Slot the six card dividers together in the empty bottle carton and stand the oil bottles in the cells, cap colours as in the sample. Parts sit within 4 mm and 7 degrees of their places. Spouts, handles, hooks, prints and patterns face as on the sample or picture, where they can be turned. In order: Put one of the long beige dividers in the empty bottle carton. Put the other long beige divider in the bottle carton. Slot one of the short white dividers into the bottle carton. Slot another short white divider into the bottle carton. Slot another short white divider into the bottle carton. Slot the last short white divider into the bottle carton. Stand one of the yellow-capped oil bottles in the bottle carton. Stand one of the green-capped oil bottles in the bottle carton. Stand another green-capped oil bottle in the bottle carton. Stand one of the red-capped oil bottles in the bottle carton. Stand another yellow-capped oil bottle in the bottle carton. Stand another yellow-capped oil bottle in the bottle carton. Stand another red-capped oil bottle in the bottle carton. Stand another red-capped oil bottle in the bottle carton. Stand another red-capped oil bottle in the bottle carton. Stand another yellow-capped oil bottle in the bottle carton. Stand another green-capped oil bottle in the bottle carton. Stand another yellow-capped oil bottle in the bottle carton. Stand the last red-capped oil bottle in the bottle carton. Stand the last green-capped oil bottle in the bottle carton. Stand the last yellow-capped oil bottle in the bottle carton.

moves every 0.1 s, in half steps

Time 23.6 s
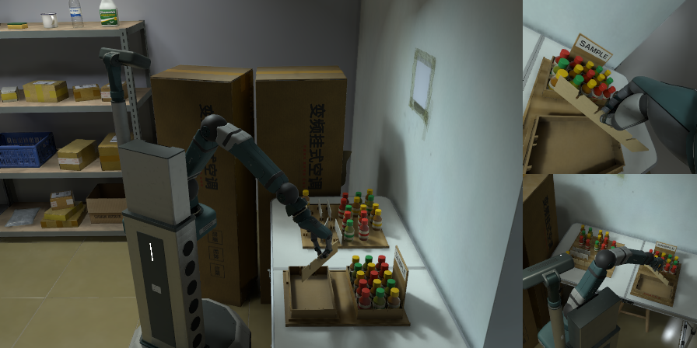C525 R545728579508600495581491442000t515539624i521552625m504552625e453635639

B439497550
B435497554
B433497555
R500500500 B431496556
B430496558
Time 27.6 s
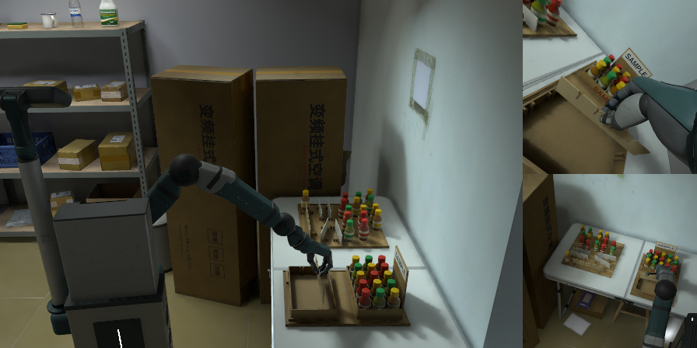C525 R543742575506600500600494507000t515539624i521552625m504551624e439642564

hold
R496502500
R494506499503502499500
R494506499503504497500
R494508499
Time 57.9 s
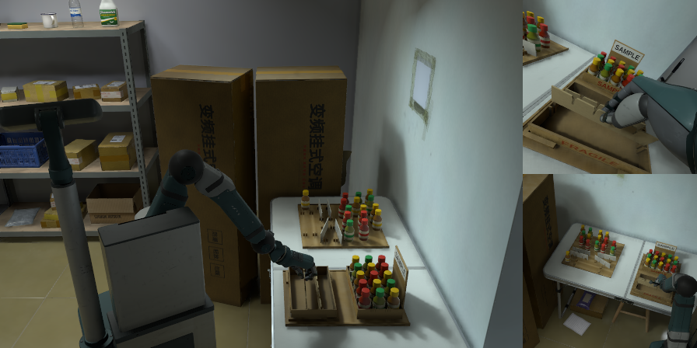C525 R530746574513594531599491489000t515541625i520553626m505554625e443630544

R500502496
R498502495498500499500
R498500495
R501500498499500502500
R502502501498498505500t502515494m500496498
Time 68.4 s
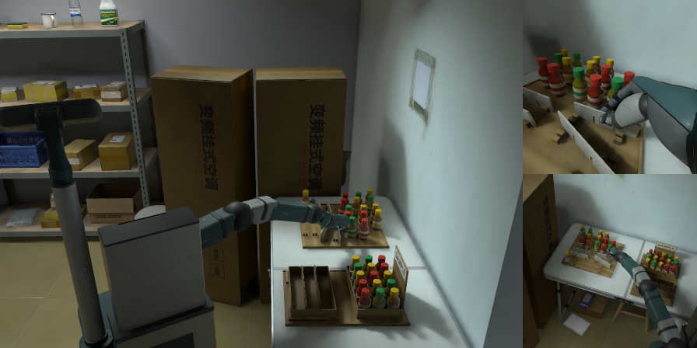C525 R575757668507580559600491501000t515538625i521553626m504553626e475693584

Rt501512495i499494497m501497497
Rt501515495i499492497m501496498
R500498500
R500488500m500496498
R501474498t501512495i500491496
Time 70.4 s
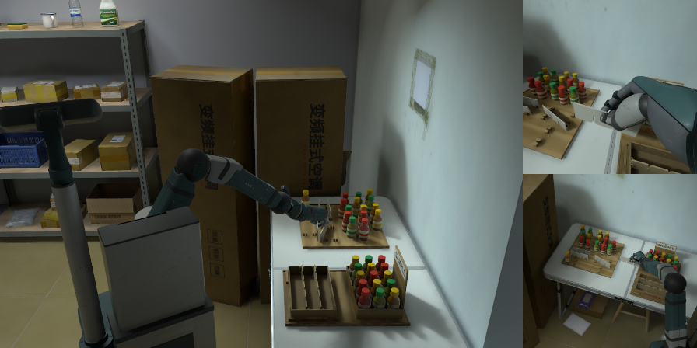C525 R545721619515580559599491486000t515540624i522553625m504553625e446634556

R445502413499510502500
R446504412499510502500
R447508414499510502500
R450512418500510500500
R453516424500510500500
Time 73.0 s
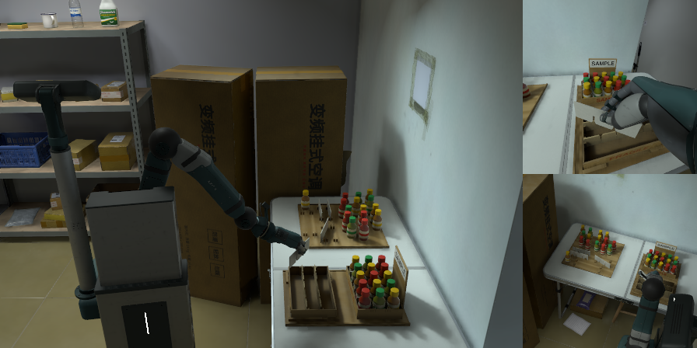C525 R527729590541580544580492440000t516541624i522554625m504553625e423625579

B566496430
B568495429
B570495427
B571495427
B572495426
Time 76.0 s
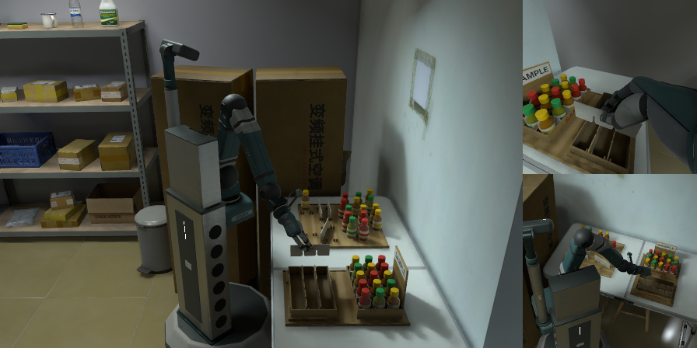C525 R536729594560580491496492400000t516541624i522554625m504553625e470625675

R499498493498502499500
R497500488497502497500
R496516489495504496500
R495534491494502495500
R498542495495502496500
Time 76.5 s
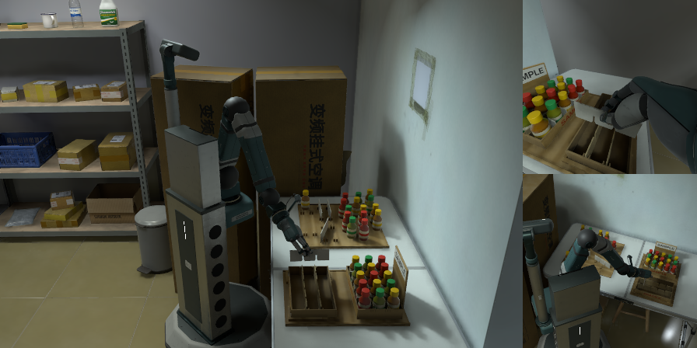C525 R535734591562577487493489401000t516541624i522554625m504553625e473627671

R499542497
R498536499498500499500
R500528500
R500520500
R500514500
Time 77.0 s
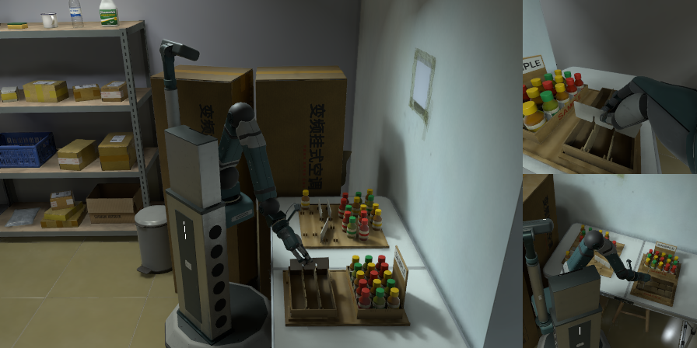C525 R535742591563577486493488401000t516541624i522554625m504553625e477631664

R500508500
hold
Rm501494497
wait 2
R499506502
R499510502
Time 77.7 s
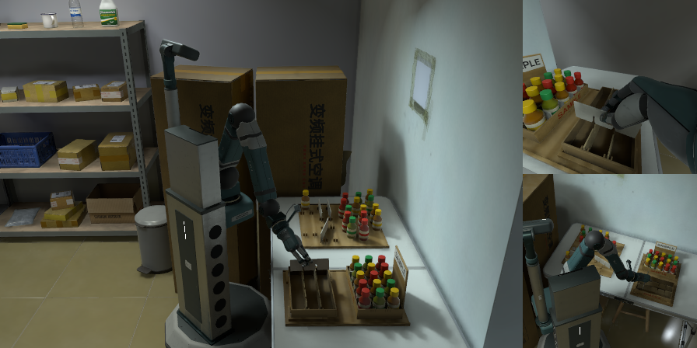C525 R535743591563577486493488401000t516541624i522554625m505553625e478631663

R500512500501500498500
R500510500
R500510500
R500508500500500500500
R500508500
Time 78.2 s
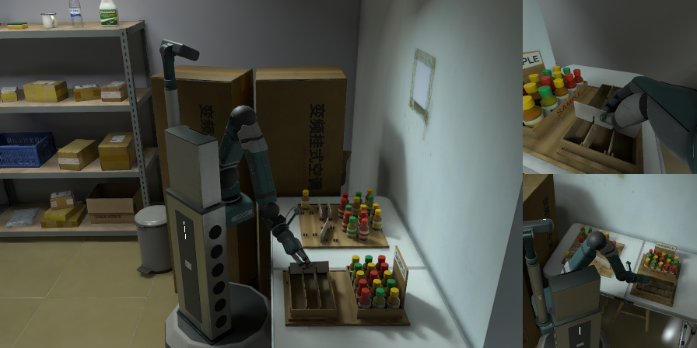C525 R535746591563576486493488401000t516541624i522554625m505553625e479633661

R500506500
R498504499
R497504501
R497504501
R497504501
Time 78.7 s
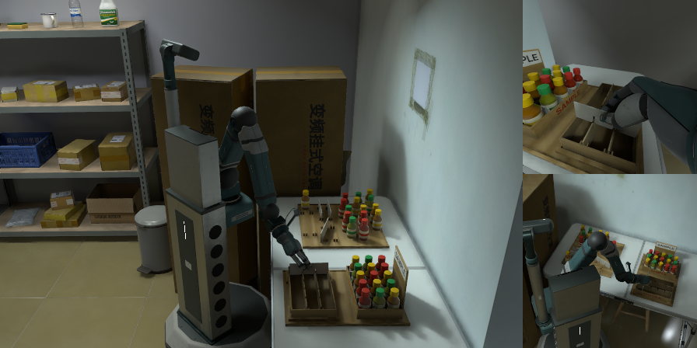C525 R535747591563576486493488401000t516541624i522554625m505553625e480633660

R497506501
R498510499
R500512500
R500510500
hold
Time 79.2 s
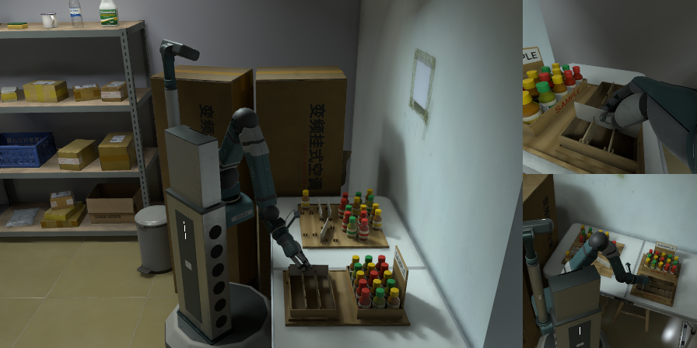C525 R535749591563576486493488401000t517541624i522554625m505553625e481634658

R500504500
Rt500512495m500495497
R500502500
hold
hold
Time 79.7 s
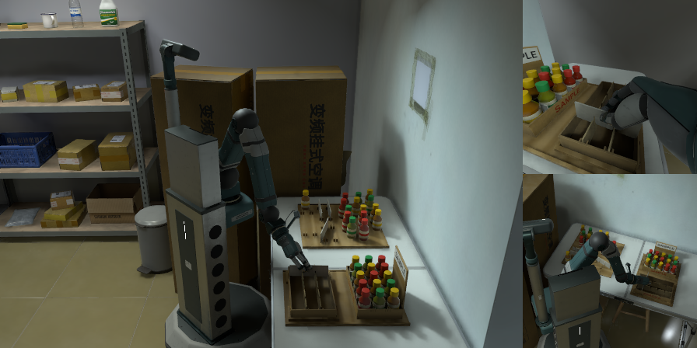C525 R535749591563576486493488401000t516541624i522554625m505553625e481635658

R500502500499500502500
R501504498499498502500
R503504499501498503500
R503504499500498504500
R503506499
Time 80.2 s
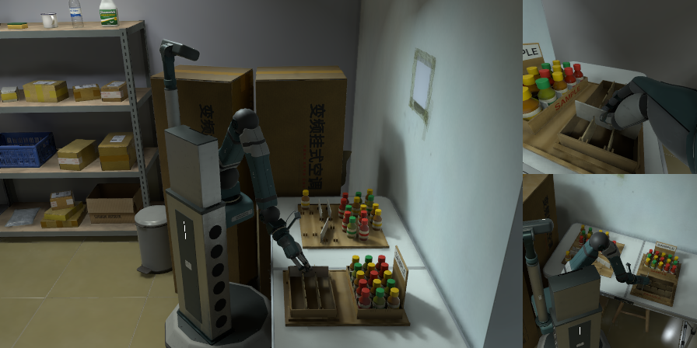C525 R535750591561578487495487401000t516541624i522554625m505553625e481635658

R503508499499498502500
R500512500
R500514500
R500516500
R500516500
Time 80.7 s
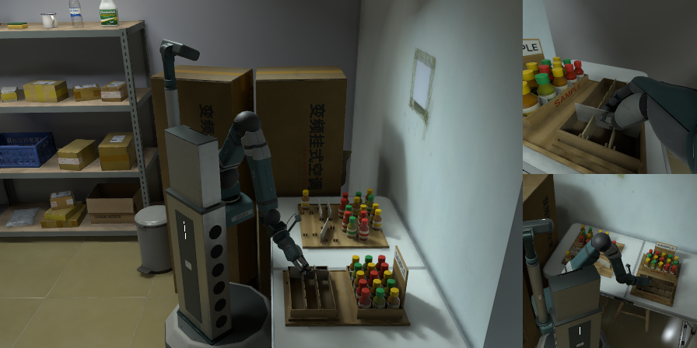C525 R536753591561578487495487401000t517541624i522554625m505552624e483636656

R498512499
hold
Rt498511496i498490496m500496499
hold
R499508502
R499504502
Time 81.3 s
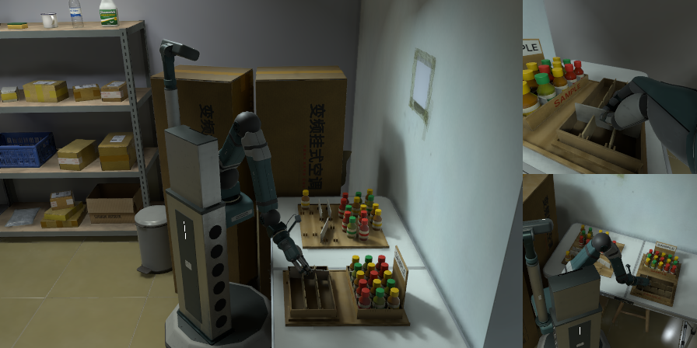C525 R536753591561578487495487401000t517541623i520555625m504553625e483637655

R497502501
R497502501
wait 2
Rt499506498i500495498m500498499
Rt501500500i500500501m500499500
Rt500498500i500502500m500502500
Rt500496500i500504500m500504500
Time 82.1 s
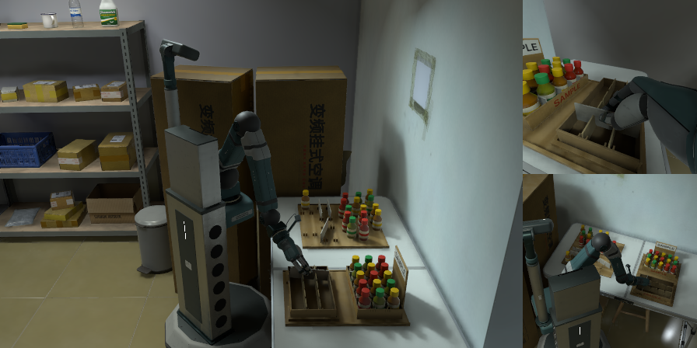C525 R535753591561578487495487401001t518539624i521556626m504554625e483637655

R500502500t498491500i500510500m500509500
Rt498490500i500508499m500510500
Rt498494501i500504500m500507501
Rm500503500
R500494500
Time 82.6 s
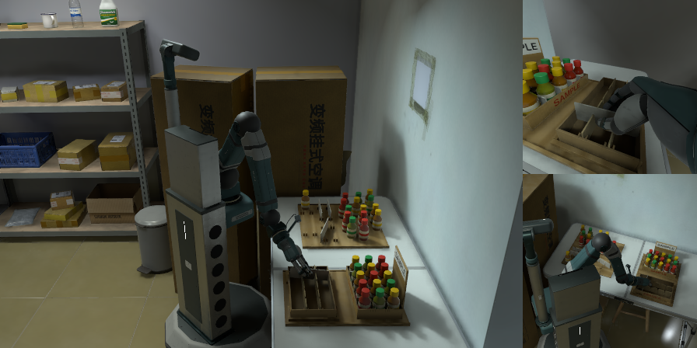C525 R535753591561578487495487401018t515530625i521563626m504564625e483637655

R500484500
R500474500497498501500
R502466501496496505500
R503466503496492509500
R502470505496492509500
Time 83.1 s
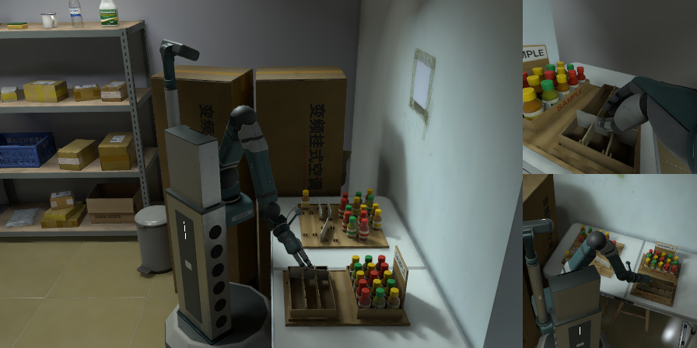C525 R535745591558581487500484401018t515531625i521563626m504564625e480633661

R504482511495492506500
R507492519496492505500
R505500518
R504508511500498500500
R503510503
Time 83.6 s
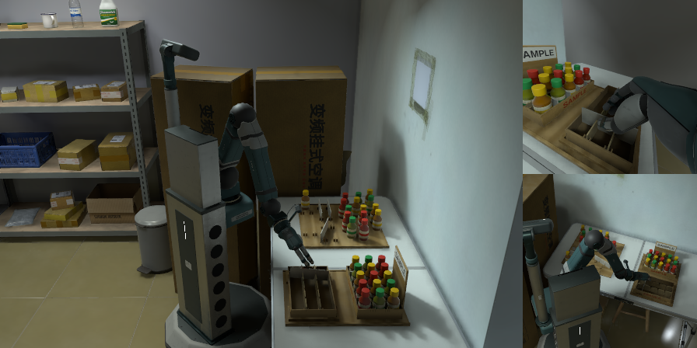C525 R536745595556582487505482402018t515531625i521563626m504564625e479631664

hold
hold
hold
R500504500
R502508501
R502514501
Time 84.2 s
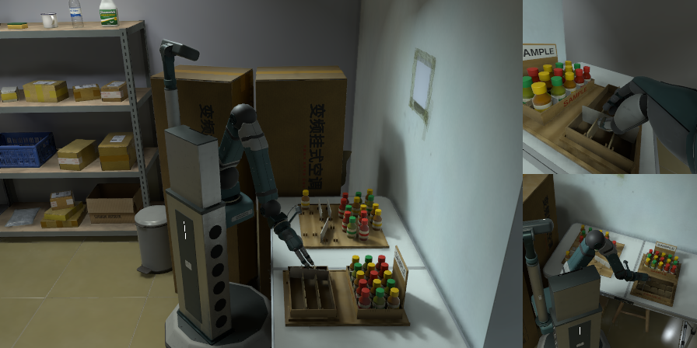C525 R537746595556582488505482402018t515531625i521563626m504564625e480632663

R500520500
R500520500
R500518500
R500518500
R500516500
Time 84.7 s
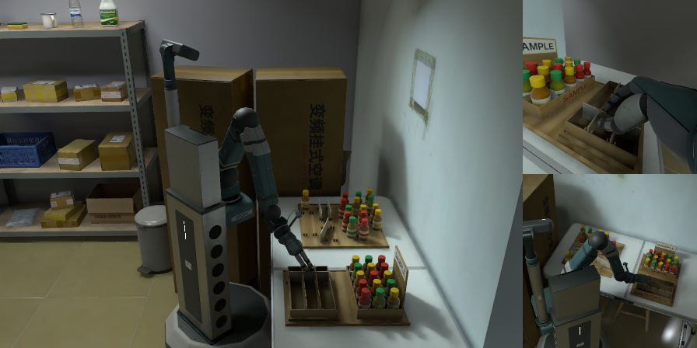C525 R537750595556582487505482402017t515531625i521563626m504563625e482634659

hold
Rm499501502
hold
hold
R501496503
R501484503
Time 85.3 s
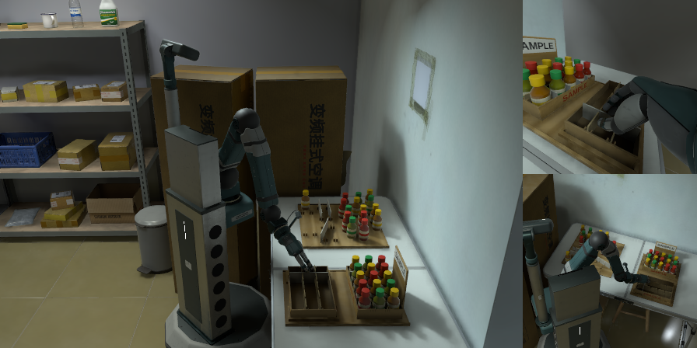C525 R536750595556582487505482402017t515531625i521563626m504563626e482634659

R502460501503500499500
R504442502m500500499
R508440506504500500500
R515450511505498498500
R522470519505496498500
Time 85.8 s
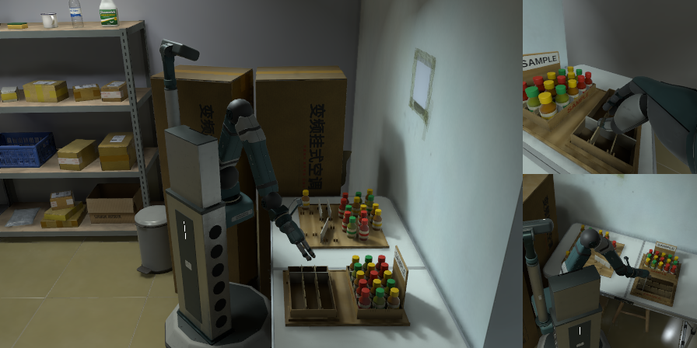C525 R538738596557582490505485401018t515531625i521563626m504564625e475628670

R529488524503494499500
R524496520503494499500
R517498512
R508500506500498500500
hold
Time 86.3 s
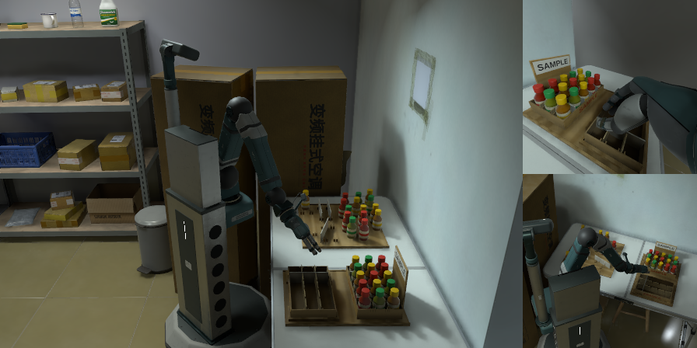C525 R543736600558581494508487401018t515531625i521563626m504564625e476627672

hold
hold
B499500502
B496500509
B491500518
R500500500 B486500525
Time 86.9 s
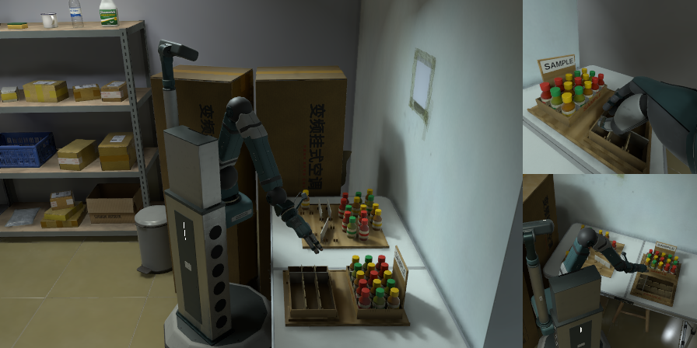C525 R545736603558582496512486402018t515531625i521563626m504564625e475627672

B482500530
R501500503 B478500536
B474499544
R500500500500500500500 B471499551
B469499556
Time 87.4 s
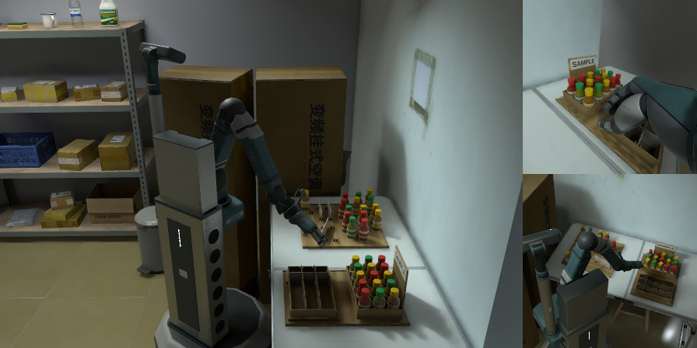C525 R549736612558581505528486405018t515531625i521563626m504564625e468627668

R502500501 B467499561
B465499567
B463499571
B462498574
B461498577
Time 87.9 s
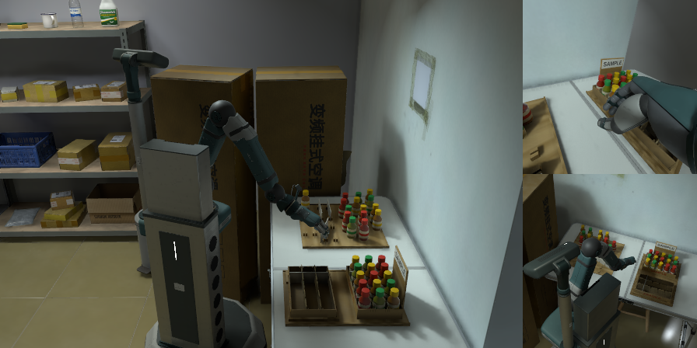C525 R553736630554581522555486418018t515531625i521563626m504564625e459627660

B461498577
B462498576
B464498575
B466498571
B467498568
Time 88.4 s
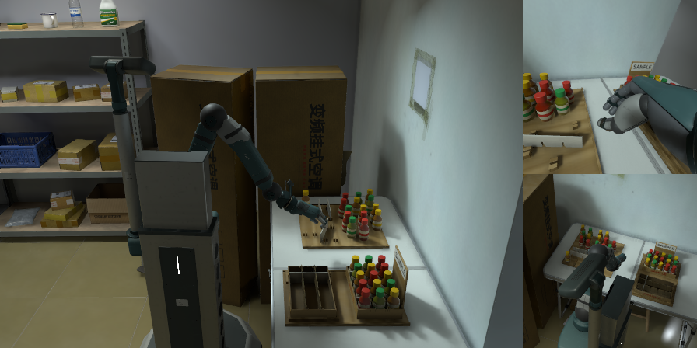C525 R551736646546581536575486435018t515531625i521563626m504564625e453627649

B469499562
B473499555
B477499550
B480499543
R500500500 B484499533
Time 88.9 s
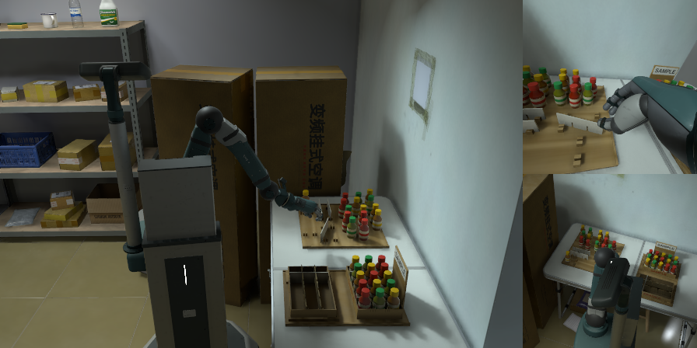C525 R547736659536581545588486454018t515531625i521563626m504564625e450627641

B489500524
R500500500 B493500516
hold
R501500498
hold
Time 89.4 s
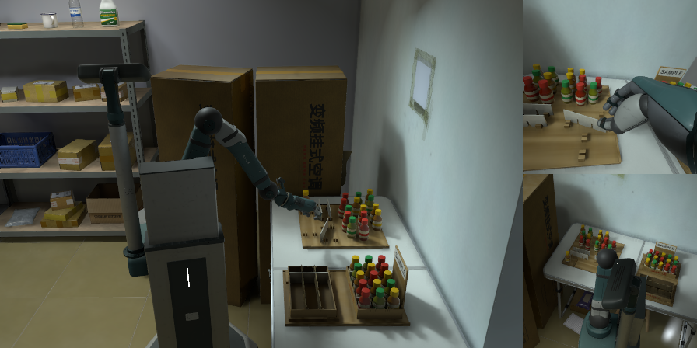C525 R545736661534582547590486458018t515531625i521563626m504564625e450627638

hold
hold
hold
R506492505 B500500500
R518484515502498501500
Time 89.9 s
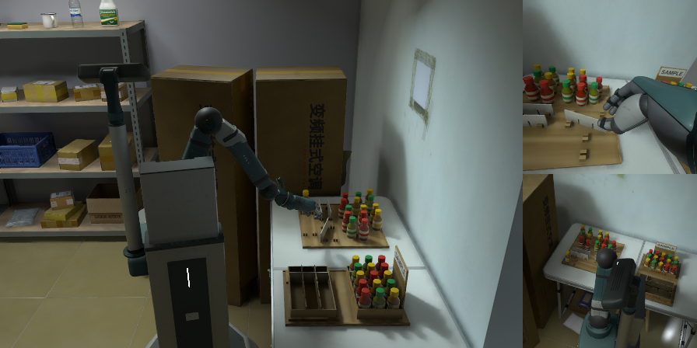C525 R546735662534581547590486458018t515531625i521563626m504564625e450627639

R537484530501496503500
R554490545502494505500
R559498549502494505500
R553504544503496503500
R537516530
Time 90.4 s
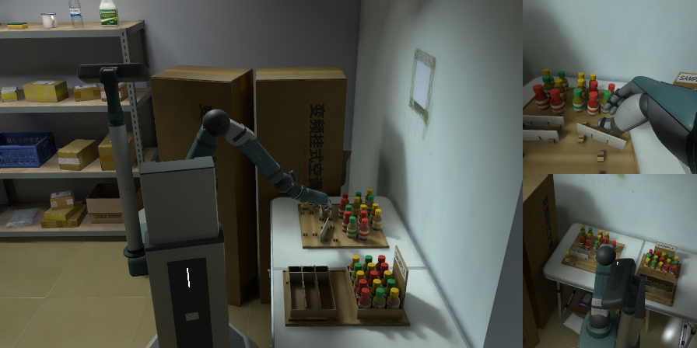C525 R559734673529582550592491462018t515531625i521563626m504564625e457631642

R519524515500498500500
R507524508
R501520503
hold
hold
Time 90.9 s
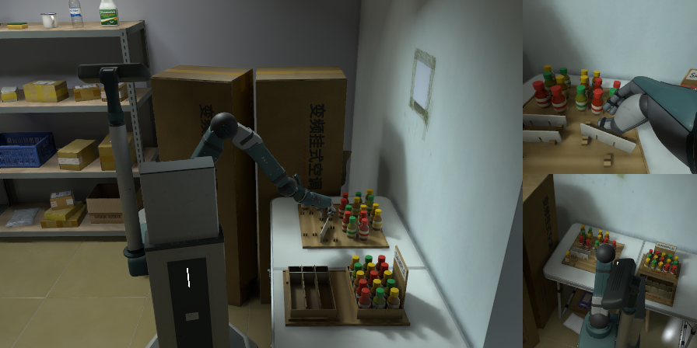C525 R561739675528582550592491463018t515531625i521563626m504564625e463634644

hold
R500500500
R500502500
R500512500
R500524500
R500540500
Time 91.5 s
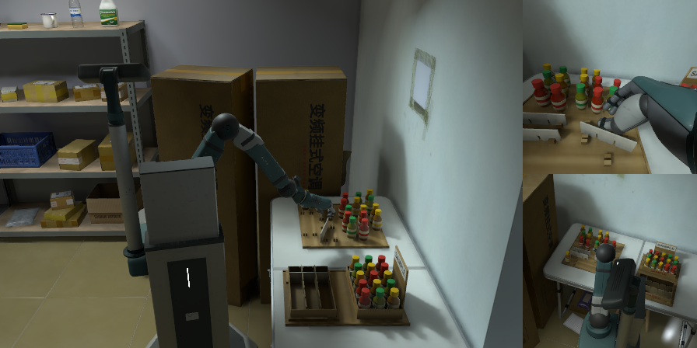C525 R561742675528582550592491463018t515531625i521563626m504564625e464635644

R500550500
R501548498
R501538498
R500530500
R500526500
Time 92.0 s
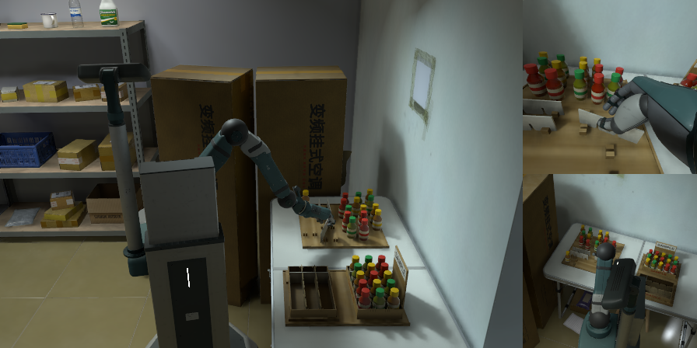C525 R561753675528582550592491463018t515531625i521563626m504564625e472641646

R500522500
R498516499
R498508499
hold
hold
Rt500506500i501494500m500495500
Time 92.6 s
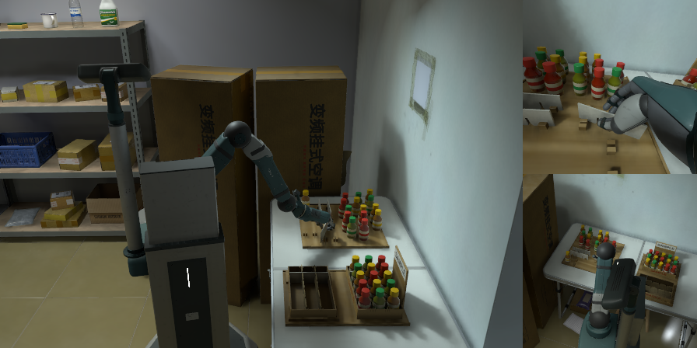C525 R561757675528582550592491463018t515531625i521563626m504564625e474643646

hold
Rt500506500i500494500m500495500
Rt500506500i500494500m500495500
Rt500505500i500494500m500495500
Rt500506500i500494500m500495500
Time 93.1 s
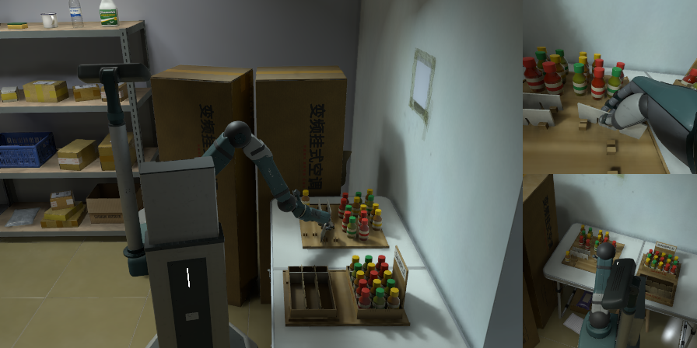C525 R561757675528582550592491463002t515539625i521555626m504556625e474643646

Rt500502499i500498499m501495500
Rt500506498i499496498m501499499
Rt501511496i499492496m501498498
Rt502518493i499492496m500498497
Rt502519493i499492496m500497498
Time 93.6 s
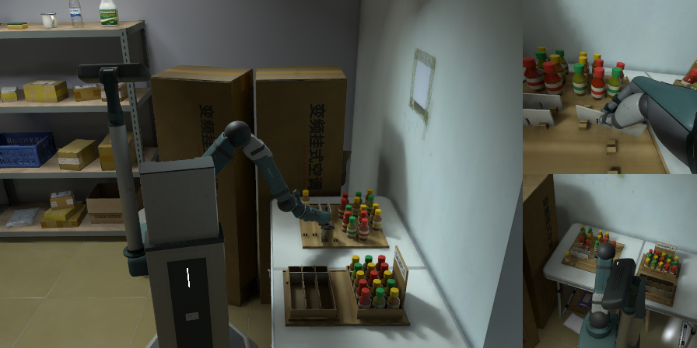C525 R561757675528582550592491463000t515538625i521550626m505553624e474643646

Ri499493497
R500490500t502517494i500493497
R500476500i500493497
R500454500
R501434498
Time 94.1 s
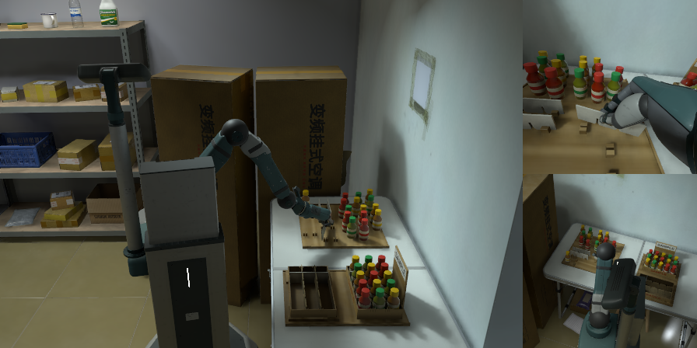C525 R561751675528582550592491463000t515539625i521550625m504554624e471640646

R501420492
R504416486497502501500
R506426477497504501500
R506442468500506500500
R509464456500508500500
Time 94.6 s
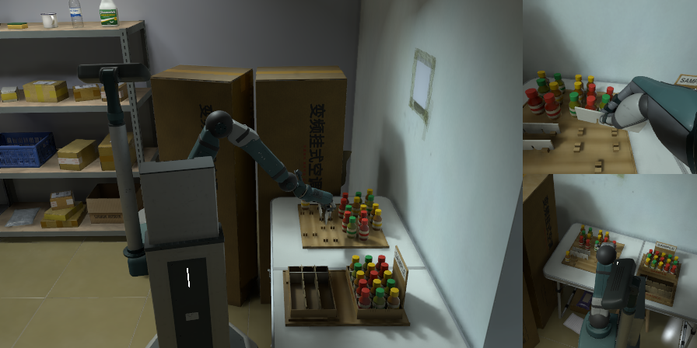C525 R562731669529582548591491460000t514539625i521550625m504554624e458631641

R511482448498510499500
R511494446498510499500
R509500451500510500500
R505500465
R504500477500504500500
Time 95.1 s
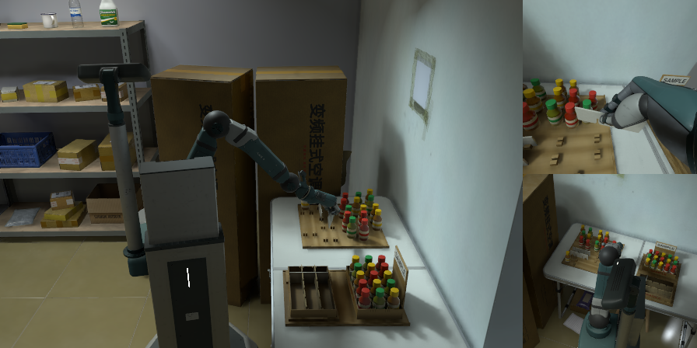C525 R565729658533583546588491453000t514539625i521550625m504554624e457630638

R503500488
hold
hold
hold
B501500498
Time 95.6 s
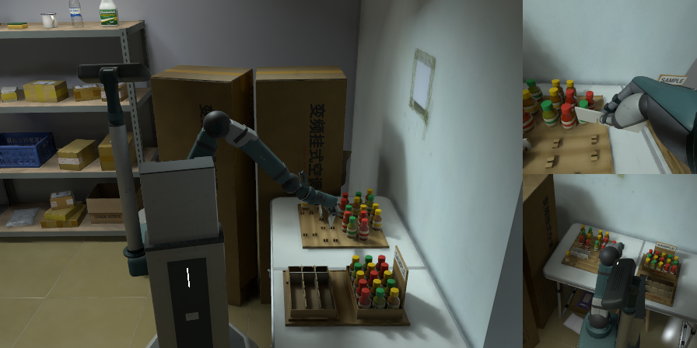C525 R566729656534583545587490452000t514539625i521550625m504554624e457630637

B503500492
B507500482
Rt503518493i499494497m500497499 B511500473
R501500498 B515500465
B518499457
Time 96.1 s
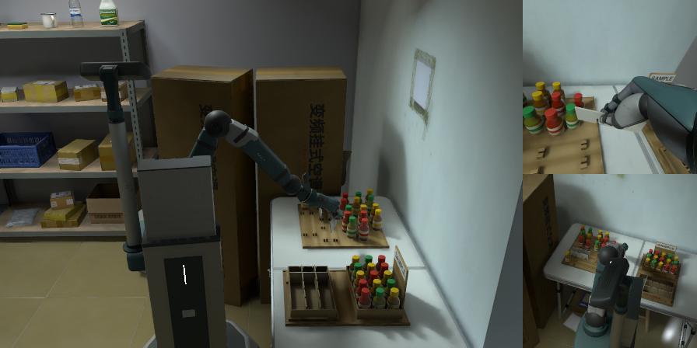C525 R568729647538583542582490444000t514539625i521550625m504554625e458630639

R498500499500500500500 B521499448
R498500499 B523499443
B526498437
B528498431
B529498428
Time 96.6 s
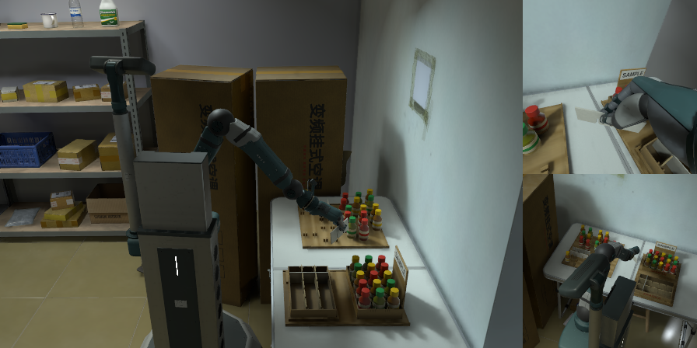C525 R569729625547583531566490426000t514539625i521550625m504554625e460630644

R501500498 B531498426
B532498422
B533497420
B533497419
B532497423
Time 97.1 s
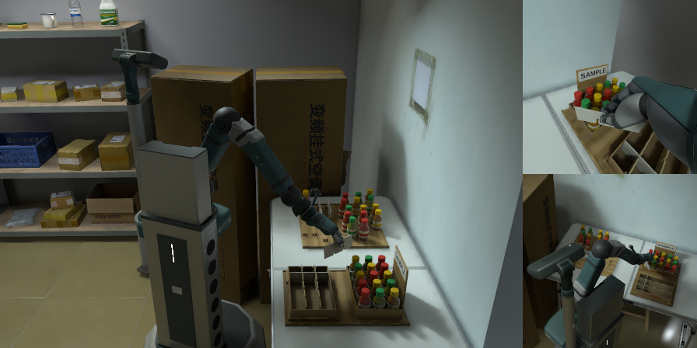C525 R563729598554583515541490409000t514539625i521550625m504554625e465630649

B531497425
B530498427
B528498432
R500500500 B527498435
B525498440
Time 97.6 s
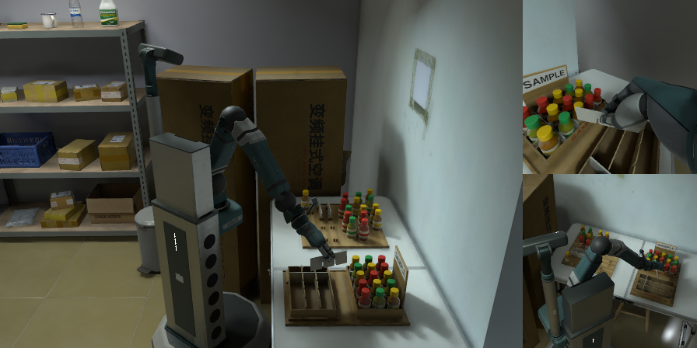C525 R551729577556583500515490402000t514539625i521550625m504554625e471630652

B521498448
B518498455
B515499462
R502500501 B512499471
B508499479
